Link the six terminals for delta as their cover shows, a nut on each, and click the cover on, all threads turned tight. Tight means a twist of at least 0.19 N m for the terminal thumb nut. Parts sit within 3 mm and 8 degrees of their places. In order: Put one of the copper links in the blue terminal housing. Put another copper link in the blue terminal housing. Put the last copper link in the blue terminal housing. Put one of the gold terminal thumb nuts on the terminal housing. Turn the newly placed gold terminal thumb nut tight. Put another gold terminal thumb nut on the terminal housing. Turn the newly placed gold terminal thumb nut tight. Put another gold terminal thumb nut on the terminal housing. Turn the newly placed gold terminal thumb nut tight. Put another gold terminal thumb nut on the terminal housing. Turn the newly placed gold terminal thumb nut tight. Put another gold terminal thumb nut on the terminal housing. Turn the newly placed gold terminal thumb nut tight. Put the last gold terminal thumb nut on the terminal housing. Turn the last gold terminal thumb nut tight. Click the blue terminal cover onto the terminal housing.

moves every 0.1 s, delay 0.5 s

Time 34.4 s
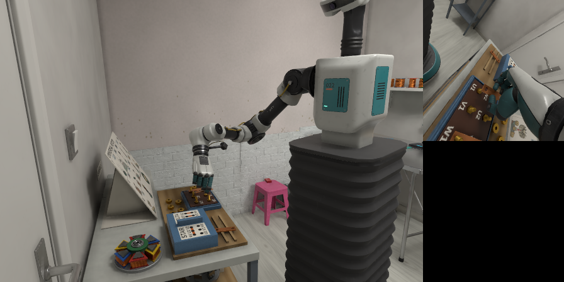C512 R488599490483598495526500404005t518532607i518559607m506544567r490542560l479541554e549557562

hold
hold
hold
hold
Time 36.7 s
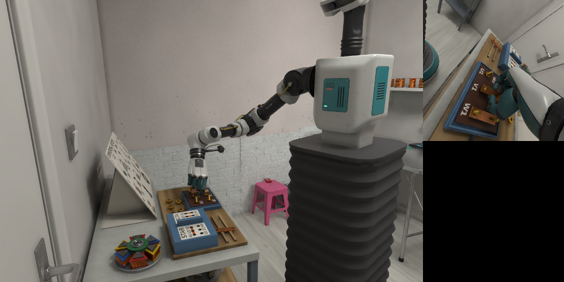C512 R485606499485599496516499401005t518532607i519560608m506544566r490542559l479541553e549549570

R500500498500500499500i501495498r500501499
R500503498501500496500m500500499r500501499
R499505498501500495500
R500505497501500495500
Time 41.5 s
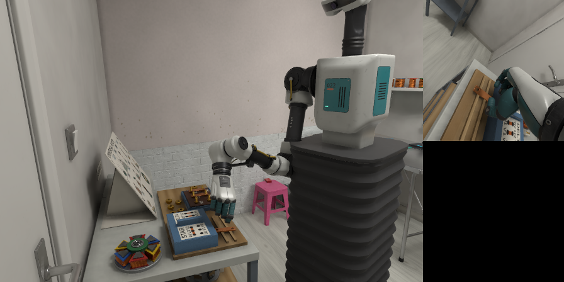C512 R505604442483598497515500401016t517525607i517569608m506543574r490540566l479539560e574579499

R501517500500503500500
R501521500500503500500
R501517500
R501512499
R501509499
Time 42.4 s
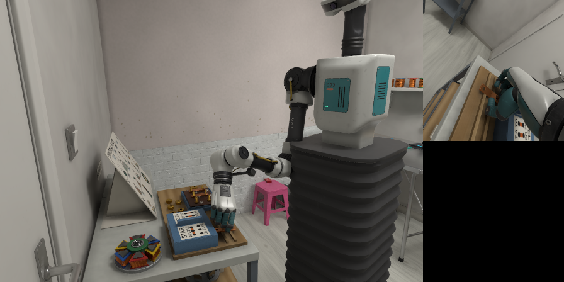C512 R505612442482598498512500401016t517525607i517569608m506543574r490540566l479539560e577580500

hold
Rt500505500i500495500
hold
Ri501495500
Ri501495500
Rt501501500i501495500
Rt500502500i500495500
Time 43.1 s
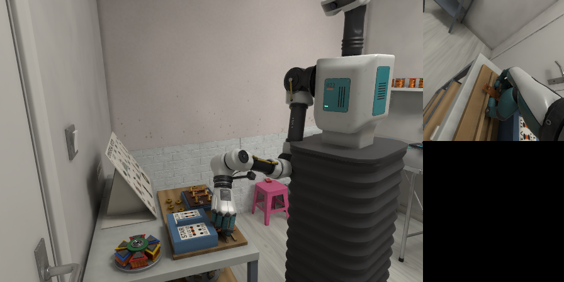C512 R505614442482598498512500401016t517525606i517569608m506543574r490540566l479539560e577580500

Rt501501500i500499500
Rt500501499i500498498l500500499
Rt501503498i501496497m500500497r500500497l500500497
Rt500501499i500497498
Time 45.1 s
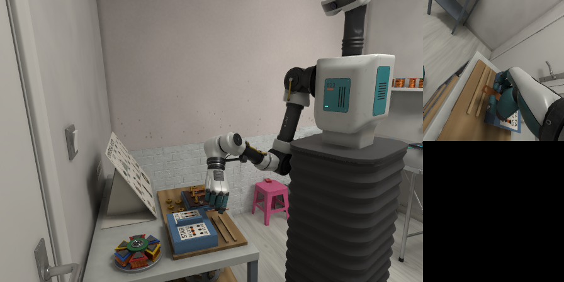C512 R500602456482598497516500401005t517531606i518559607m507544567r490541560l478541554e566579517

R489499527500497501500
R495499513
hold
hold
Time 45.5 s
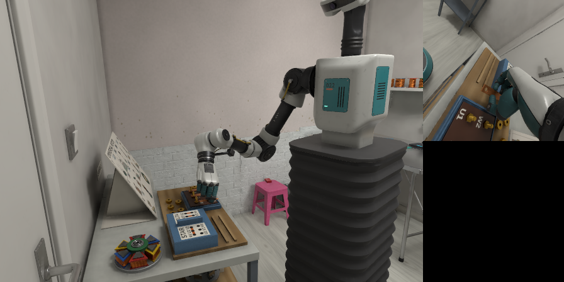C512 R492602474483598496522500403005t517532607i518559607m507544567r490542559l478541554e555570544

hold
R501500499500503498500
R501501500500505496500
R501502500500506495500
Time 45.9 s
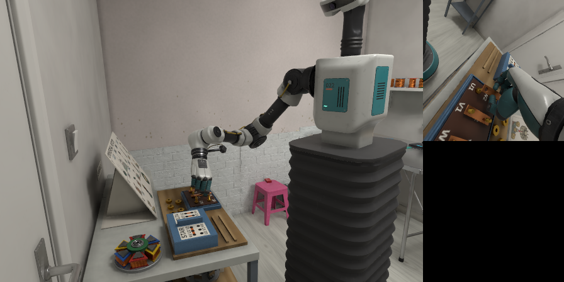C512 R488602486482598495526500403005t517532607i518559607m507544567r490542559l478541554e550560558

R501502500500506496500
R501501499500504497500
R501500499500502499500
R501501499
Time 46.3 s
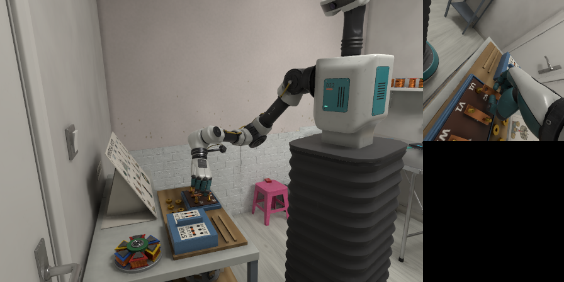C512 R488602486483598495525499403005t517532607i518559607m507544567r490542559l478541554e550560558

R501503499
R501504499
R501505499t500502498i500497500m500500499
R501504499t500501498i500498500
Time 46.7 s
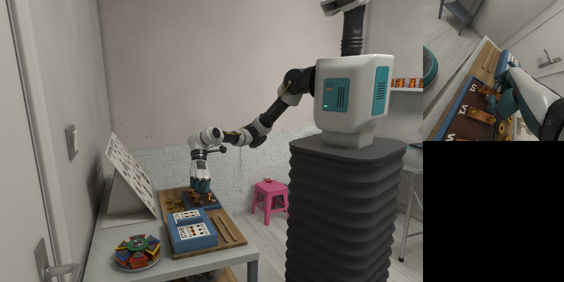C512 R488603486488599496518498402005t517532607i518559607m507544567r490542559l478541554e550560558

R501504499t500502498
Ri501497499
R500499498t500501498
hold
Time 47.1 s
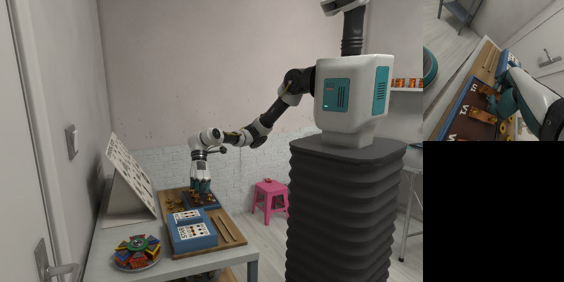C512 R488604486488599496517498402005t517532607i518559607m507544567r490542559l478541554e551561557

hold
R500501499501500498500i500498499
R500504499501500496500
R500505498501500496500
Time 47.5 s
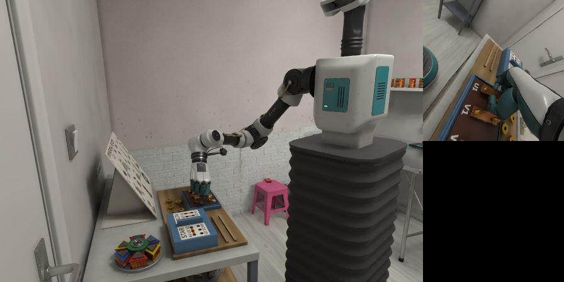C512 R488606486488599496517498402005t517532606i518560608m507544566r490542559l478541554e551562557

R500505498501500497500
R501504499501500498500
R501503499t499503499i500497499
Rt500503499r500500499
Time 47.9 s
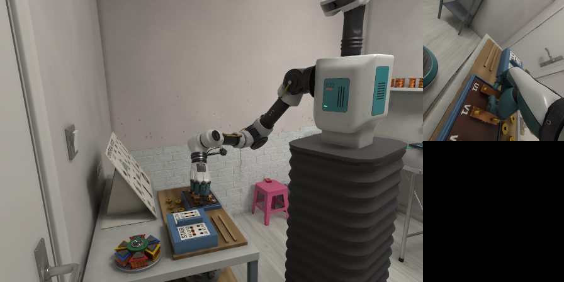C512 R488606486489599496517498402006t517531606i519559608m507544566r490542559l478541554e551562556

Rt500503499i501495498m500500498r500501498l500501499
Rt500504498l500501498
Ri501494497m500500497r500501498
R501502498t500504498i501493497
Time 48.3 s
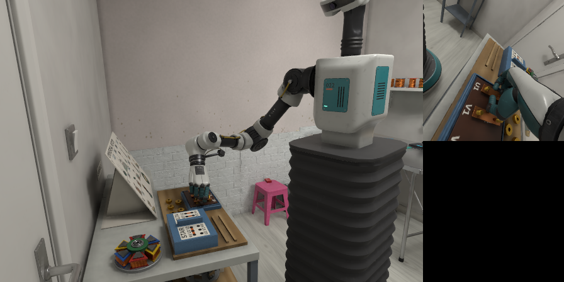C512 R488609486494600497517499402006t517531605i518560608m507544566r490542559l478541554e551563553

R501501498t500502499i500497499m500500499
R501500498t500499500i500500501m500500501r500500501l500500501
Rt500497500i500502500
Rt500495501i500504500
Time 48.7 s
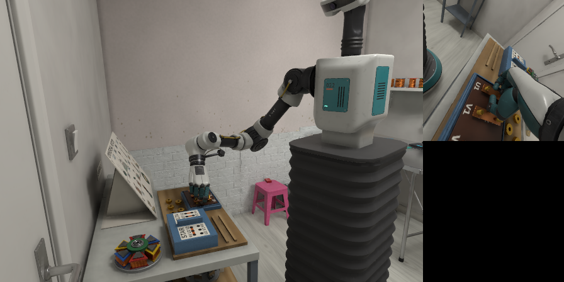C512 R488609487494600498517499401005t517532606i518560608m507544565r490542558l478541553e550563553

Rt500495502i500505499m500500501
Rt500497500
hold
R500499500t500498499
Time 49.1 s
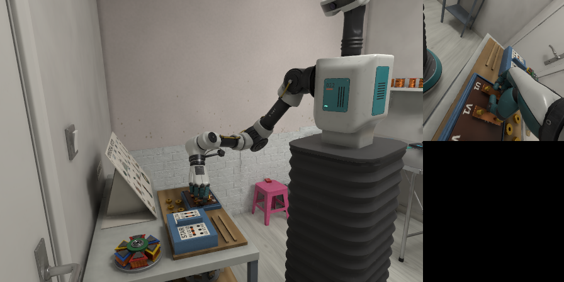C512 R488609486494600498517499401005t517532606i518560609m507544563r490543557l478542552e550563553

hold
hold
R501496500
R501491500
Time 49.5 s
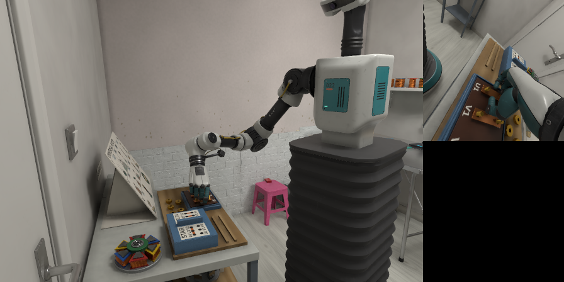C512 R488609486494600498517499401012t517528607i518565608m507544565r490543558l478542553e551564553

R501484499i500501500
R501479499t500501500m500499504r500498503l501498503
R501480499m500500506r500499504l500499503
Rt500501501i499500500m500500506r499500504l501498505
Rm500500505r499500503l501499504
R500498499r500500502
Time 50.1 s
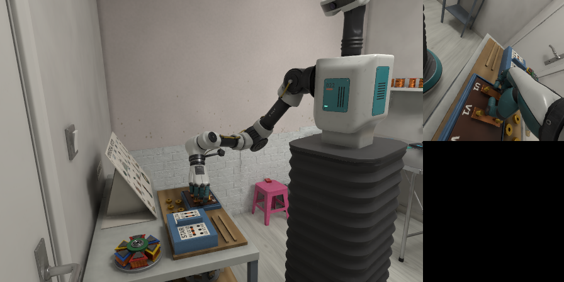C512 R488608486494600498517499401014t517526606i518566608m507544565r490543558l478542553e550563554

Rm500500502r500500502l500500502
Rr500500502
R501499499
R501496499r500499501
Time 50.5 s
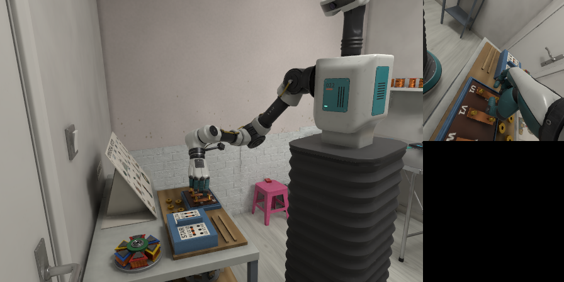C512 R488601486494600498517499401013t517527606i518567608m507544570r490542562l478540556e548560556

R501491499
R501486499r500499501
R501485499m500500501
R501488499
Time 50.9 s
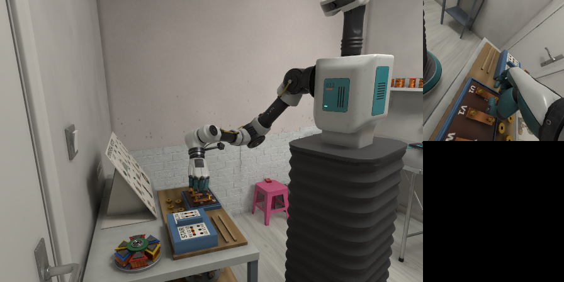C512 R488601486494600498517499401013t517527607i517567608m507544573r490542565l478539559e548560556

hold
R501497499
R501498499
hold
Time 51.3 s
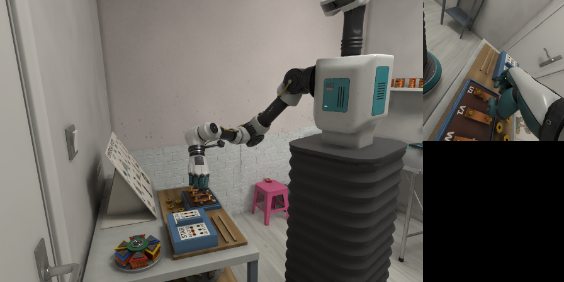C512 R488598486494600498517499401013t517527607i517567608m507544574r490540566l478539560e547559557

B500501499
B501508489
B503519472
B505530454
B506536446
B505535449
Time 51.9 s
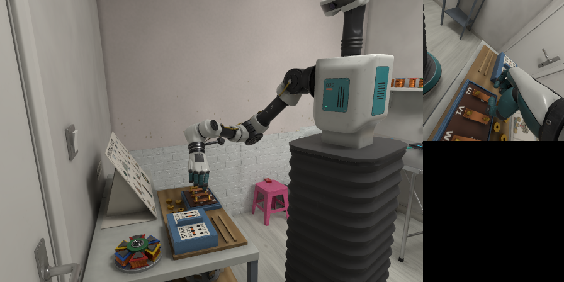C512 R488596486494600498517499401013t517527607i517567608m507544574r490540566l478539560e546557559

B504528460
B502514479
hold
hold
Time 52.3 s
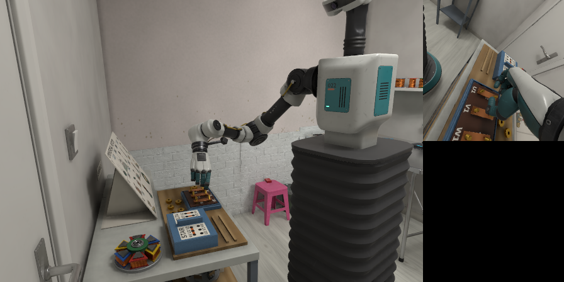C512 R491596490494600498510498400013t517527607i517567608m507544574r490540566l478539560e555557557

hold
hold
hold
hold
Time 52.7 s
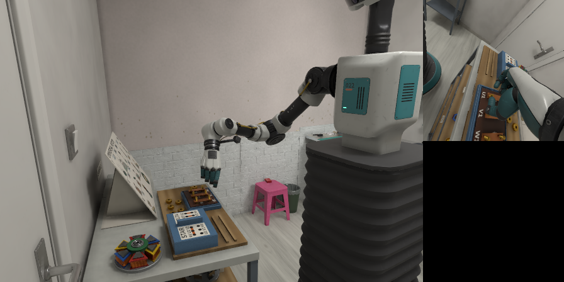C512 R500595492493600499498499400013t517527607i517567608m507544574r490540566l478539560e570557554

hold
hold
hold
hold
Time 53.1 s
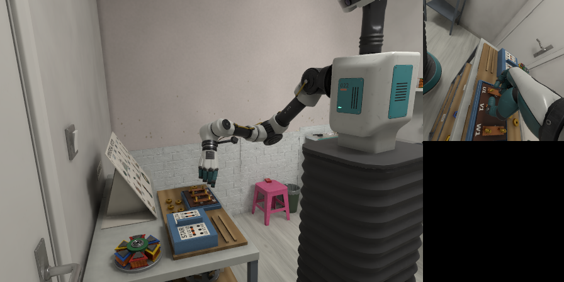C512 R498596495494600499498498400013t517527607i517567608m507544574r490540566l478539560e569557554

hold
Rt501499502i500503504m499500502
Rt501490512i500513514m499502518
Rt502476518i500528517m498519539
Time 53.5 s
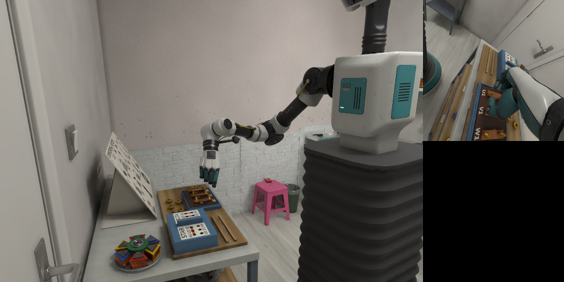C512 R499596493494600499499499400013t517527607i517567608m507544574r490540566l478539560e569557554

Rt499470514i505530511m500551546
Rt498472505i506521503m501554532
Rt497484499i506509499
Rt498492498i503505499m501520500
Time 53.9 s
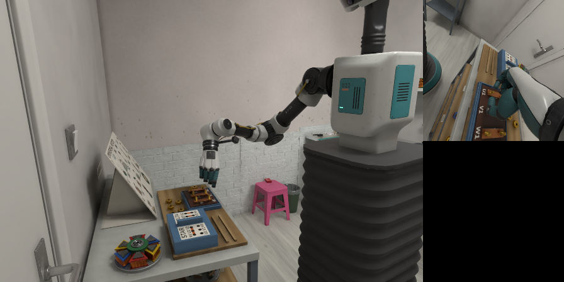C512 R499596493494600499498499400014t517527607i517567609m506544575r490540566l478539560e569557554

hold
hold
Rt500499500
hold
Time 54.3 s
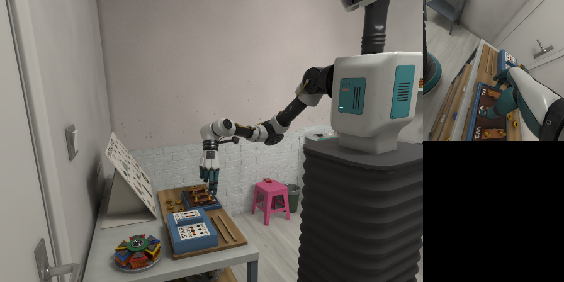C512 R499596493494600499498499400082t517496625i521601625m505586625r490540566l478539560e569557554

hold
R494494496500499500500t500506501i500497501m500496500
R485490492500499499500t500512501i500488501m500488500
R471490485501498498500t500512501m500488500
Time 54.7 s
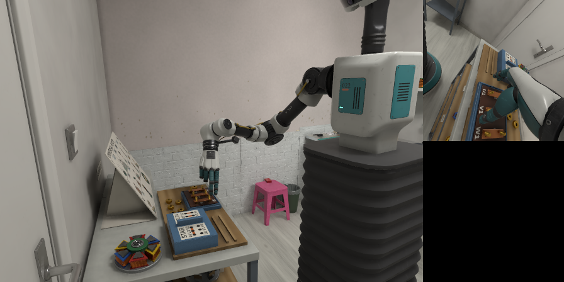C512 R499596493494600499498499400096t515488623i524605624m506606625r490540566l478539560e569557554

R459495479501496498500t500513500i500489500m500488500
R450498474501495497500t500512500i500490499m500488500
R448500473501495497500t500513500i500489500m500488500
R452506474501495498500t500514500i500489500m500488500
